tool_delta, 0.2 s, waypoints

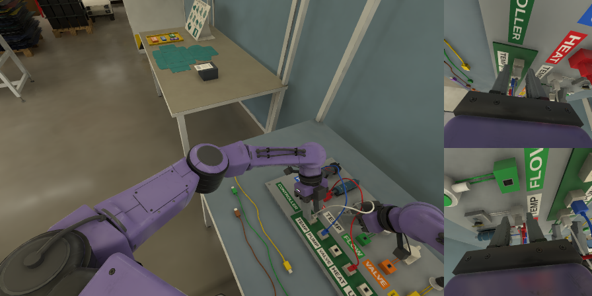R 428 637 285, -19 87 46, -92 0 -40, 36. L 304 636 294, 20 87 -46, 92 0 40, 36. Base. Camera 692, 0 73 68, 100 0 0

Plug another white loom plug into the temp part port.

R500499500494500490500 L500497499492500488500
